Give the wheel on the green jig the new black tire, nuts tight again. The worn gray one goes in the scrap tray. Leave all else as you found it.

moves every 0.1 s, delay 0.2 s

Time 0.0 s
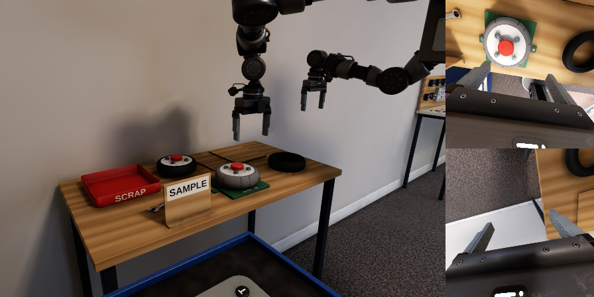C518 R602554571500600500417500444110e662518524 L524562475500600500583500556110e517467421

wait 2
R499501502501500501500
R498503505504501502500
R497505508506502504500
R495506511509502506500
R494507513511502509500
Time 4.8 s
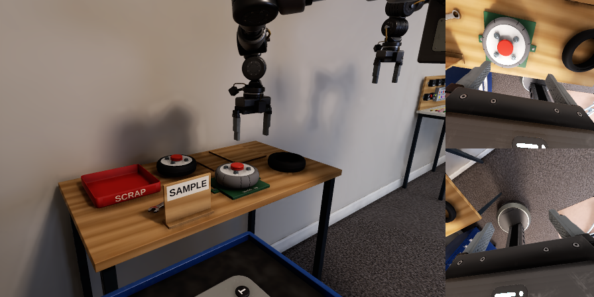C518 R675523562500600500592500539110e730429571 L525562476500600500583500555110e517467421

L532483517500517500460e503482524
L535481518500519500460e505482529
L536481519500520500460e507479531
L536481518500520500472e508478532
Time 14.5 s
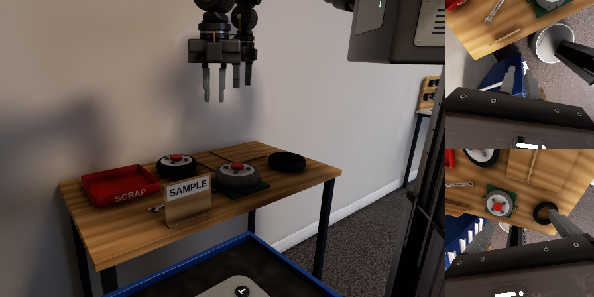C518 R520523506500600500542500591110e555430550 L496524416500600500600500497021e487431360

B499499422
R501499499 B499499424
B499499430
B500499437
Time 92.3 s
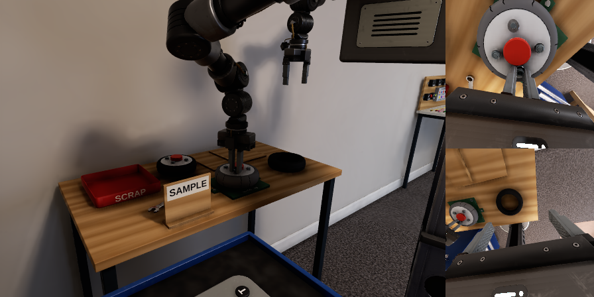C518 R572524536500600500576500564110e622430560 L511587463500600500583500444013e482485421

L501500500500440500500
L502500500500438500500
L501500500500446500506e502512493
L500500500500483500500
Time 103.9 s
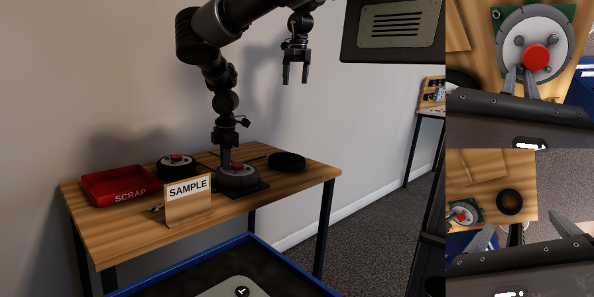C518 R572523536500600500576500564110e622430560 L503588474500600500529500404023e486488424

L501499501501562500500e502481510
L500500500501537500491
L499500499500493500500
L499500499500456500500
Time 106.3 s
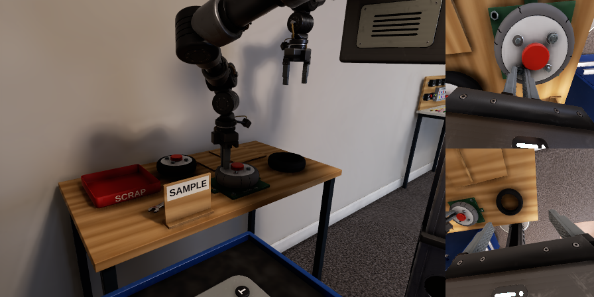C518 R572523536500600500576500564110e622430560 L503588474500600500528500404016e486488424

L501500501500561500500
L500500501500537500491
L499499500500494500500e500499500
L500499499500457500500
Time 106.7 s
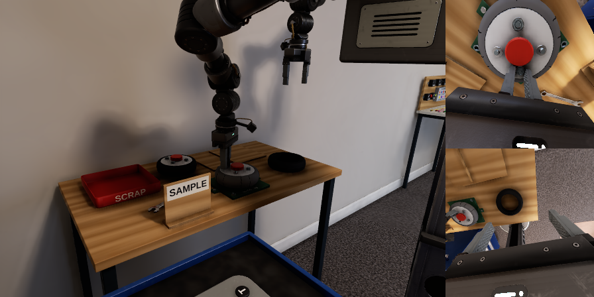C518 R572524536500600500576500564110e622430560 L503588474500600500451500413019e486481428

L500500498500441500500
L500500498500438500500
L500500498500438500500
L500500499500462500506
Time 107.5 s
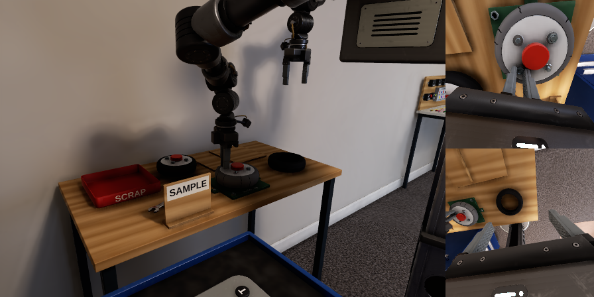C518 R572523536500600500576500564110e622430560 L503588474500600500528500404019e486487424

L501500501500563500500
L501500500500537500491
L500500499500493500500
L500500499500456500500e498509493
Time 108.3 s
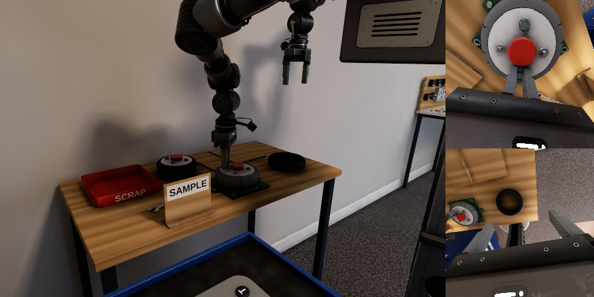C518 R572523536500600500576500564110e622430560 L503588474500600500471500404013e486483427

L500500499500473500500
L500500500500491500500
L500500500
hold
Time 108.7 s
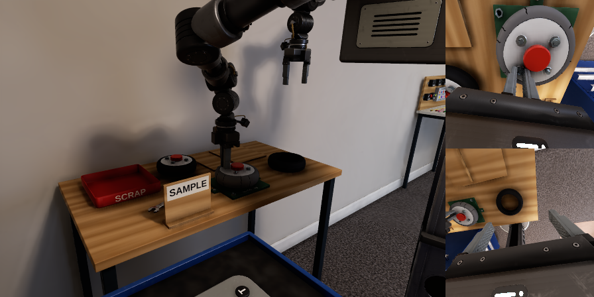C518 R572523536500600500576500564110e622430560 L503588474500600500542500409013e486489424

L500500500500504500506
L500500500500523500500
L500500501500545500500e500485508
L500500501500558500500
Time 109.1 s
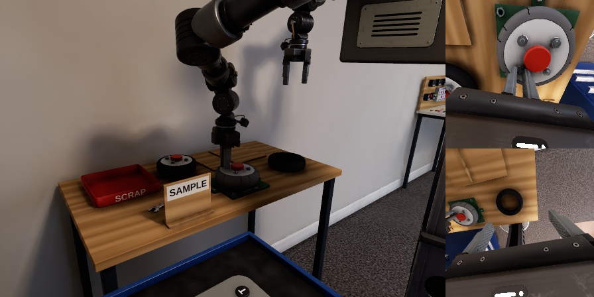C518 R572523536500600500576500564110e622430560 L503588474500600500545500411013e486489424

L500499501500561500500
L501499501500561500500
L501499501500555500491
L499500500500517500500
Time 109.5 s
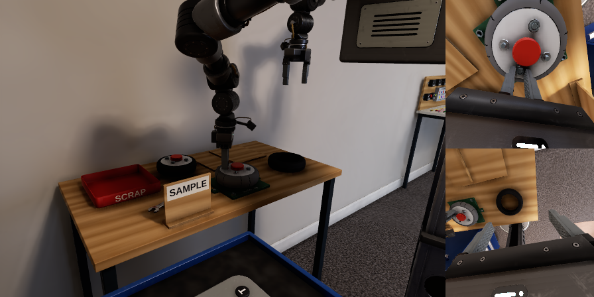C518 R572523536500600500576500564110e622430560 L503588474500600500479500402019e486484427

L499500499500474500500
L499500499501445500500e496513490
L500500499501438500500
L500500498500437500500
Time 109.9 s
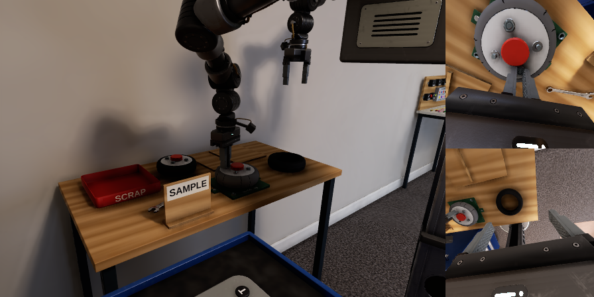C518 R572523536500600500576500564110e622430560 L503587474500600500452499412013e486482428

L500500499500446500506
L500500500500484500500
L500500500500527500500
L500500501500555500500e501483510
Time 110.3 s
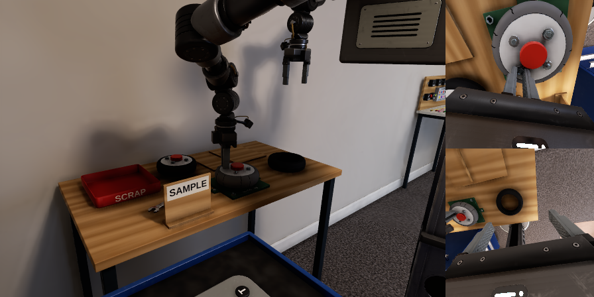C518 R572523536500600500576500564110e622430560 L503587474500600500522500402013e486488424

L500500501500562500500
L500500501500562500500
L501500501500554500491
L500500500500516500500
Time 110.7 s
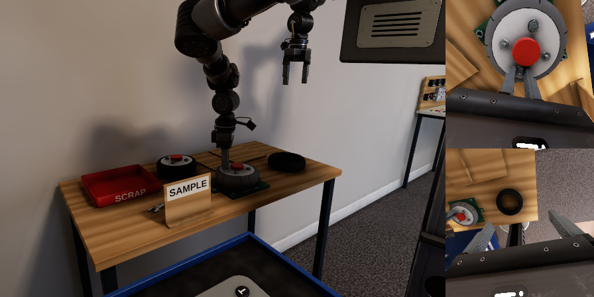C518 R572523536500600500576500564110e622430560 L503587474500600500478500402019e486483427

L500500499500473500500
L500500499500445500500e498514491
L500500498500438500500
L500500498500438500500
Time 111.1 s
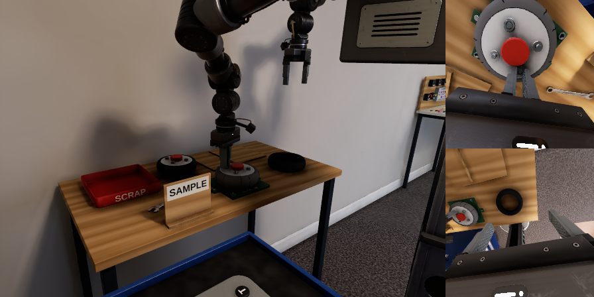C518 R572524536500600500576500564110e622430560 L503588474500600500452500412013e486482428

L500500499500445500510
L500500500500484500506
L500500500500527500500e500491505
L500500501500555500500
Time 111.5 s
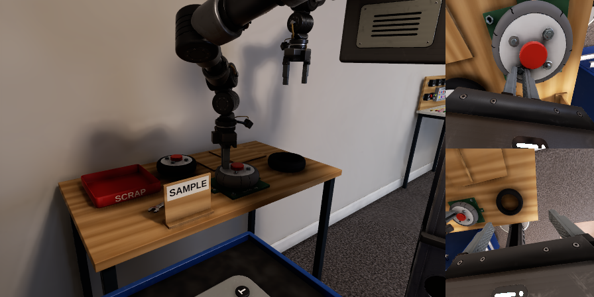C518 R572523536500600500576500564110e622430560 L503588474500600500530500405013e486488424

L500499502500562500500
L501500501500562500500
L501500500500555500491
L500500500500515500500e501494504
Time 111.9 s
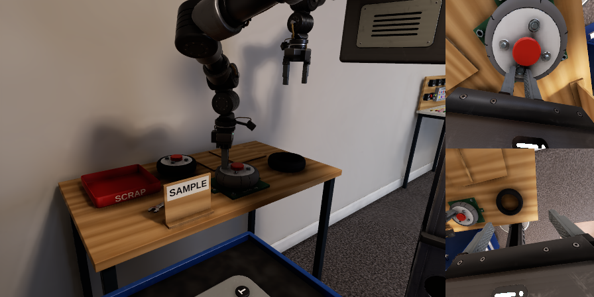C518 R572523536500600500576500564110e622430560 L503588474500600500489500401019e486484427

L500500499500472500500
L500499499500445500500
L500500498500438499500
L500500498500438499500
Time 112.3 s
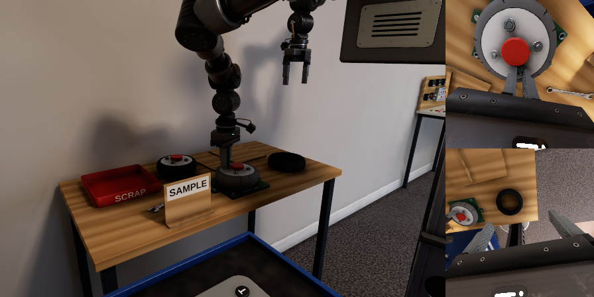C518 R572524536500600500576500564110e622430560 L503588474500600500453500412013e486481428

L500500499500446500510
L500500500500484500506e500502499
L500500501500527500500
L500499501500555500500
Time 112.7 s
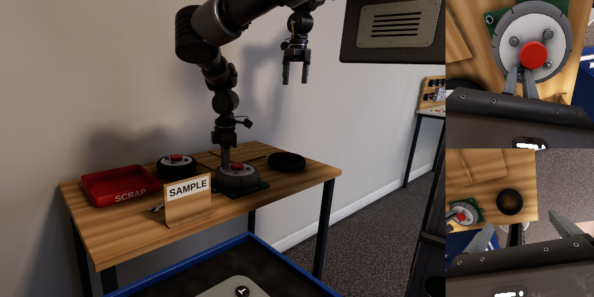C518 R572523536500600500576500564110e622430560 L503588474500600500530500405016e486488424

L500499501500562500500
L501499501500562500500
L501500500500554500491e503484510
L500500500500515500500
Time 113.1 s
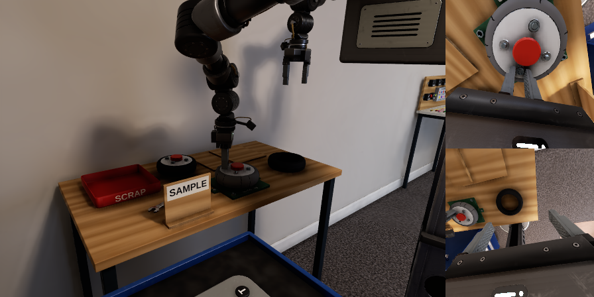C518 R572523536500600500576500564110e622430560 L503588474500600500479500402019e486484427

L500500499500473500500
L500500499500445500500
L500500499500438500500
L500500498500437500500e498515490
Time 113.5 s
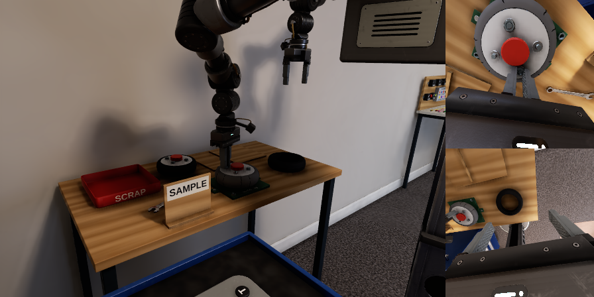C518 R572523536500600500576500564110e622430560 L503588474500600500445500416013e486482428

L500500498500442500500
L500500499500461500500
L500500499500483500500
hold
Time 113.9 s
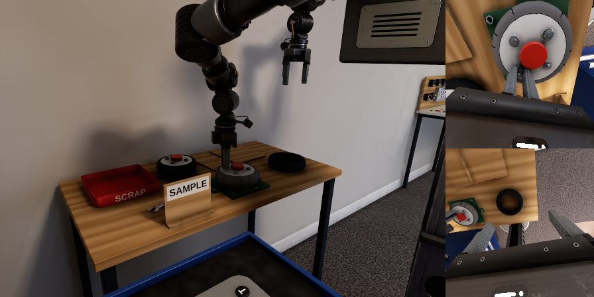C518 R572523536500600500576500564110e622430560 L503588474500600500523500403013e485488424

L500500500
hold
L500500500500513500506
L500500501500535500500
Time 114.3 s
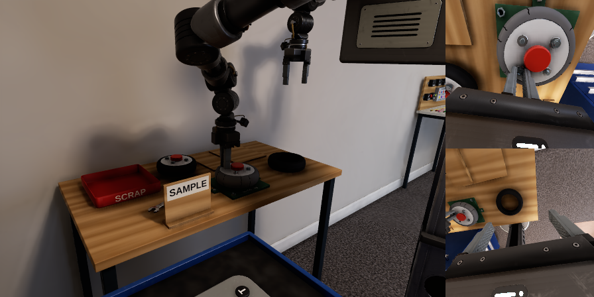C518 R572523536500600500576500564110e622430560 L503588474500600500546500411013e485489423

L500500501500553500500
L500500501500561500500
L500500501500562500500e502481511
L500499501500561500500
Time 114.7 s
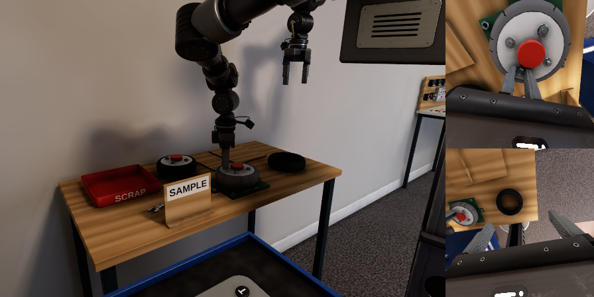C518 R572523536500600500576500564110e622430560 L503588474500600500499500400019e486486425

L500499500500537500491
L500500499500493500500
L500500499501456500500
L499500498500440500500
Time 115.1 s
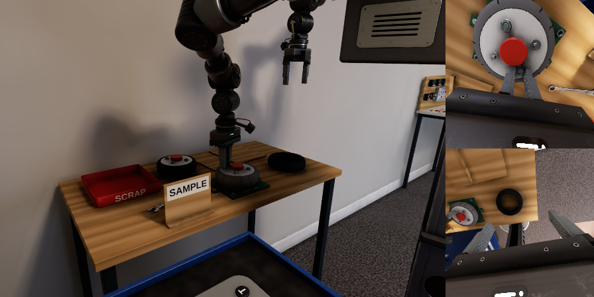C518 R572523536500600500576500564110e622430560 L503588474500600499440500420019e487480429

L499500498500439500500e498514490
L500500499500439500500
L500500499500463500506
L500501500500506500500
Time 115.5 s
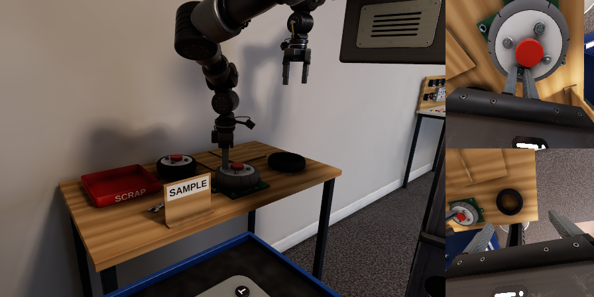C518 R572523536500600500576500564110e622430560 L503587474500600500512500401013e485486425

L500501501500543500500
L500500502500559500500
L501499501500562500500
L501499501500562501500
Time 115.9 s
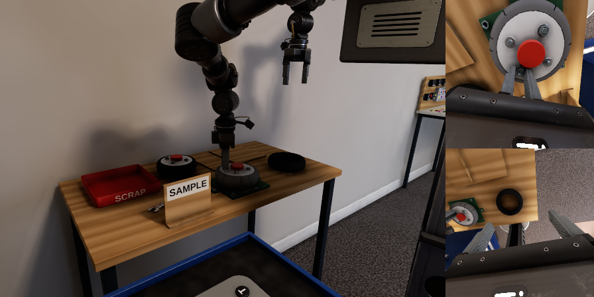C518 R572523536500600500576500564110e622430560 L503588474500600500510500400019e486486425

L501500500500537500491
L499500499500493500500e500499501
L499500499500456500500
L500500499500441500500
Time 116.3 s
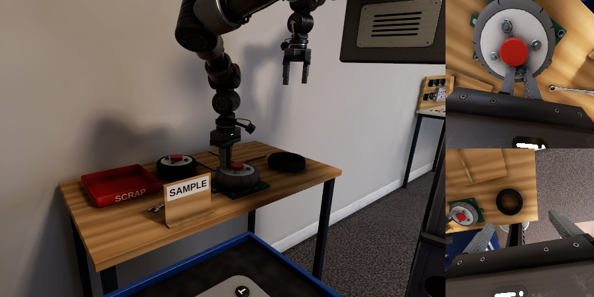C518 R572523536500600500576500564110e622430560 L503588474500600500441500419015e486481429

L500500498500439500500
L500500498500438500500
L500500499500463500506
L500500500500506500500
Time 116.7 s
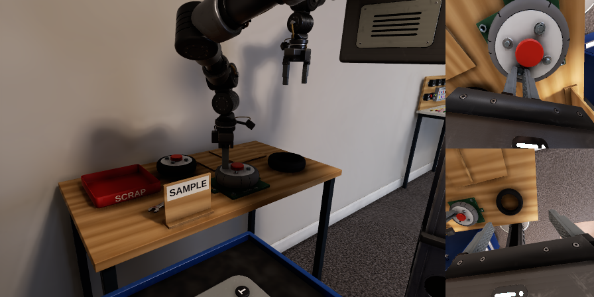C518 R572523536500600500576500564110e622430560 L503588474500600500512500401013e486486425

L500500501500544500500e501486509
L500500501500560500500
L500499501500562500500
L501500501500561500500
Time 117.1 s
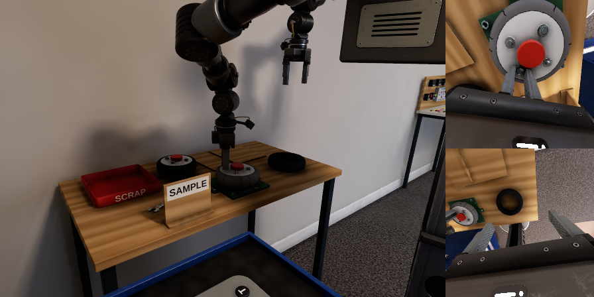C518 R572523536500600500576500564110e622430560 L503588474500600500510500400019e486487425

L501499501500537500491
L500500499500494500500
L500500499500456500500
L499500498500441500500e497514490
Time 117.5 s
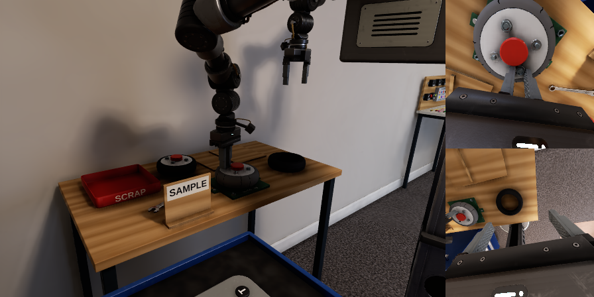C518 R572523536500600500576500564110e622430560 L503588474500600500440500420019e487481429

L500500498500438500500
L500500498500438500500
L500500499500463500510
L500500500500506500506
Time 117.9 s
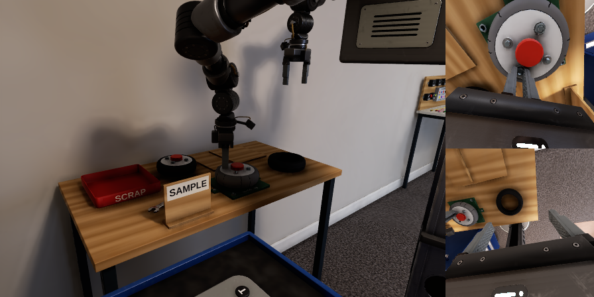C518 R572523536500600500576500564110e622430560 L503587474500600500512500401013e486486425

L500501501500543500500
L501500502500560500500e501482510
L500500501500563500500
L500499501500562500500
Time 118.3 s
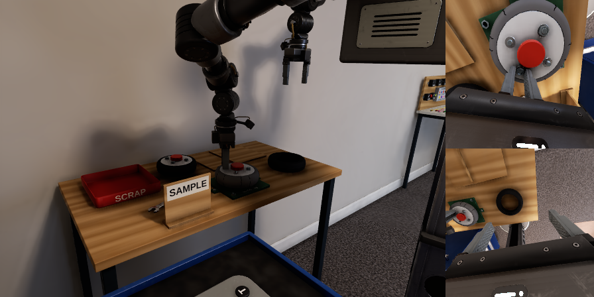C518 R572523536500600500576500564110e622430560 L503588474500600500500500400019e486487425

L501500500500537500491
L500500500500493500500
L500500499500456500500
L500500498500441500500e498514490
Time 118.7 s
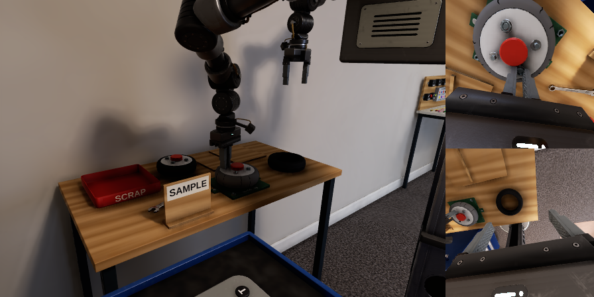C518 R572523536500600500576500564110e622430560 L503588474500600500440500420013e486481429

L500500498500438500500
L500500499500438500500
L500500499500450500500
L500500499500472500500
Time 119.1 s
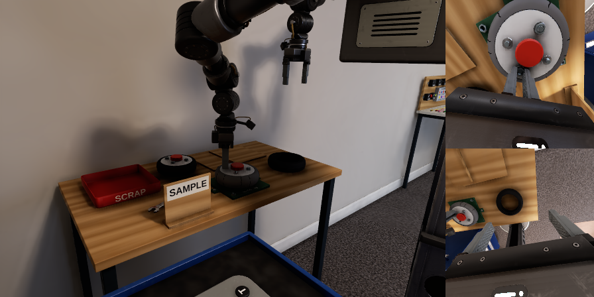C518 R572523536500600500576500564110e622429560 L503588474500600500512500401013e486486426

hold
hold
hold
L500500500500523500506
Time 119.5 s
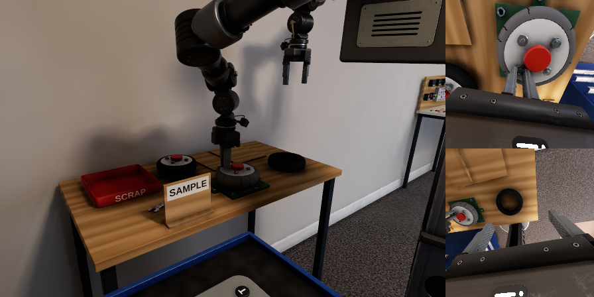C518 R572523536500600500576500564110e622430560 L503588474500600500546500411013e486490423

L500500501500546500500
L500500501500561500500e500482511
L500500502500562500500
L500499501500561500500
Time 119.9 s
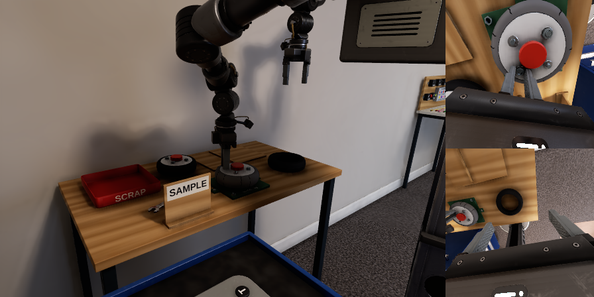C518 R572523536500600500576500564110e622430560 L503588474500600500509500400019e486488424

L501499501500554500491
L500499500500516500500
L500500499500473500500
L500500499500445500500e498513490
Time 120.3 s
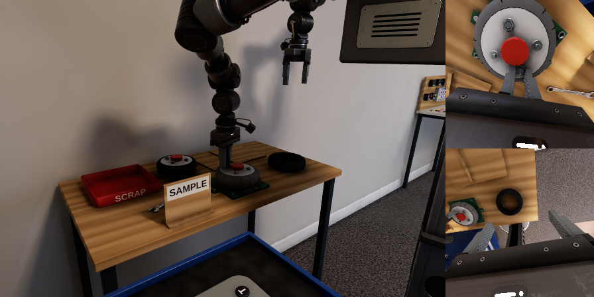C518 R572523536500600500576500564110e622430560 L503588474500600500439500421016e486481429

L500500498500439500500
L500500498500438500500
L500500498500445500510
L500500499500484500506
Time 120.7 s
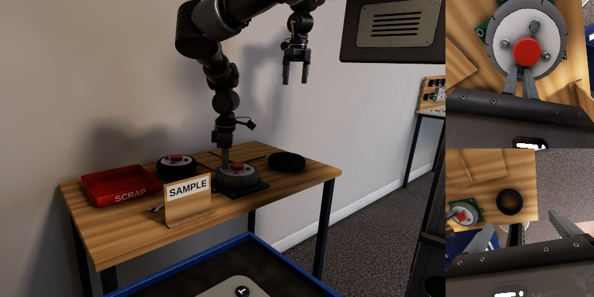C518 R572523536500600500576500564110e622429560 L503587474500600500502500400013e486485426

L500500500500527500500e500491505
L501500502500555500500
L500500502500562500500
L501500501500563500500
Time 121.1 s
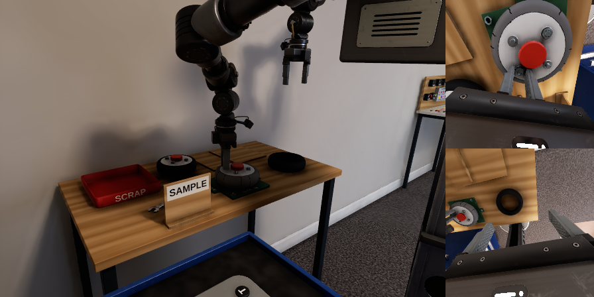C518 R572523536500600500576500564110e622430560 L503588474500600500520500402022e486488424

L501500501500554500491
L500500500500515500500e500494502
L499500499500473500500
L499500499500445499500
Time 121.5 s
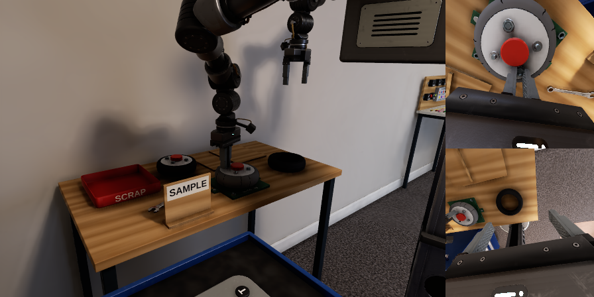C518 R572523536500600500576500564110e622430560 L503588474500600500439500421013e486481428

L499500498500438500500
L500500498500438500500e498514489
L500500498500446500510
L500500499500484500506
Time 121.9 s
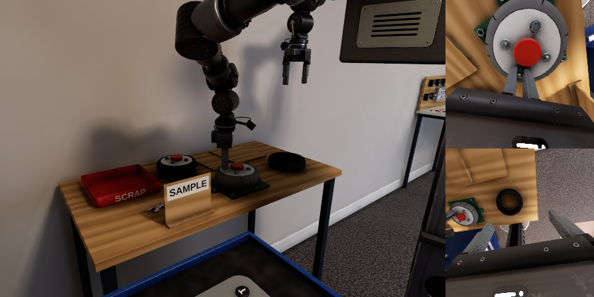C518 R572523536500600500576500564110e622430560 L503588474500600500502500400013e486486426

L500500501500527500500
L501499502500555500500
L500499502500561500500
L500500501500562500500
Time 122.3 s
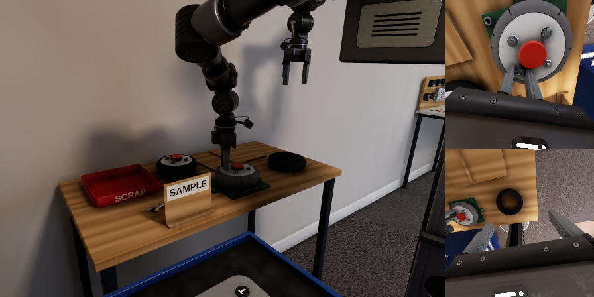C518 R572523536500600500576500564110e622430560 L503588474500600500509500400018e486487424

L501500501500554500491e503483511
L501499500500516500500
L500499499500473500500
L499499498500445500500
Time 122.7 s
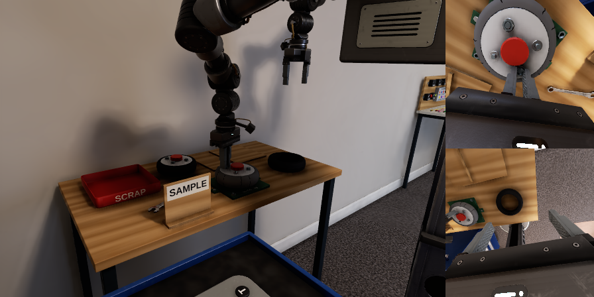C518 R572523536500600500576500564110e622430560 L503588474500600500439500421013e486481428

L500499498500438500500
L500499498500438500500
L501499499500446500510
L500499500500484500506e500501499
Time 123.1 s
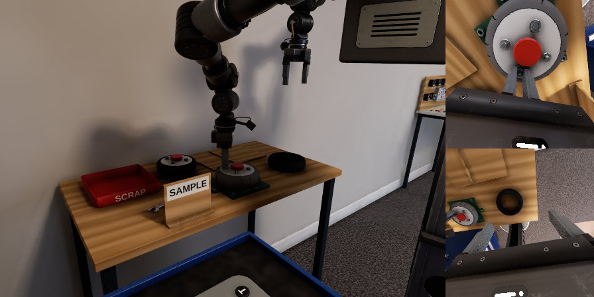C518 R572523536500600500576500564110e622430560 L503588474500600500502500400013e486485426

L500499501500527500500
L500499501500554500500
L500500501500561500500
L500500501500563500500
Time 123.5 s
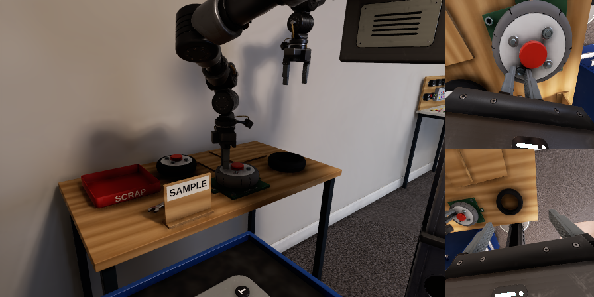C518 R572523536500600500576500564110e622429560 L503587474500600500510500400019e486487425

L501500501500555500491
L501500500500517500500e501494504
L500500499500473500500
L500500498500445500500
